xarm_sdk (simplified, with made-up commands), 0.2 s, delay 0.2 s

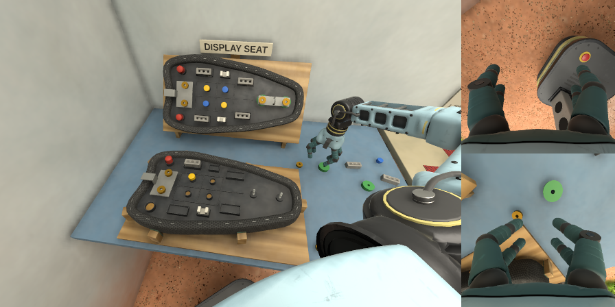R 354 -563 888, 0 1 -100, -92 -39 0, 44, tips 18 -30 131, 19 29 131, -19 30 131, -19 -30 131. L 63 318 485, 0 0 -100, 48 -88 0, 112, tips 19 66 131, 19 -66 131, -19 -66 131, -19 66 131. Base. Head -29 50. Camera 118 -38 1452, 56 -31 -77, -48 -88 0
right.set_servo_cartesian([354.0, -563.4, 887.5, -179.9, 0.8, -67.2])
right.set_gripper_position(332)
right.move_thumb(18.3, -30.4, 130.9)
right.move_index(18.6, 29.5, 131.4)
right.move_middle(-18.6, 29.9, 131.0)
right.move_ring(-18.6, -30.0, 131.1)
left.set_servo_cartesian([63.4, 317.8, 485.3, -180.0, 0.0, 28.6])
left.set_gripper_position(850)
left.move_thumb(18.6, 66.1, 131.0)
left.move_index(18.6, -66.1, 131.1)
left.move_middle(-18.6, -66.1, 131.1)
left.move_ring(-18.6, 66.1, 131.0)
base.move(0.0, 0.0, 0.0)
head.move(-28.7, 50.0)

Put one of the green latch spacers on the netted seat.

right.set_servo_cartesian([343.1, -626.2, 850.7, -180.0, 0.1, -86.5])
right.set_gripper_position(331)
right.move_thumb(18.3, -30.0, 131.6)
right.move_index(18.6, 29.7, 131.4)
right.move_middle(-18.6, 29.6, 131.0)
right.move_ring(-18.6, -30.2, 131.0)
left.set_servo_cartesian([63.4, 317.9, 485.2, -180.0, 0.1, 28.6])
base.move(0.0, 0.1, 0.0)
